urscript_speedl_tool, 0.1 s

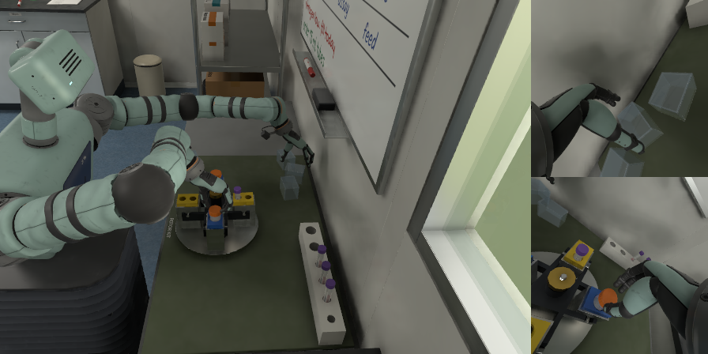R -101 633 696, -2 100 3, 98 2 -20, 31, tips 13 16 105, 18 60 105, 3 59 106. L 132 713 1018, 0 100 0, -97 0 24, 80, tips 12 7 104, 18 -86 105, 3 -85 105. Base. Camera 801, 2 61 79, 100 -4 0

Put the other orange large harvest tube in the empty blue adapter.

speedl(in_tool([-0.053, 0.169, -0.053, 0.01, 0.00, -0.17]), a=5) # right
rq_move(124) # right
set_thumb([0.000, 0.000, 0.000]) # right
set_index([0.000, 0.000, 0.000]) # right
set_middle([0.000, 0.009, 0.000]) # right
speedl(in_tool([0.000, 0.000, 0.000, 0.00, 0.00, 0.00]), a=5) # left
rq_move(4) # left
set_thumb([0.000, 0.000, 0.000]) # left
set_index([0.000, 0.000, 0.000]) # left
set_middle([0.000, 0.000, 0.000]) # left
set_base([0.000, 0.000, 0.00])
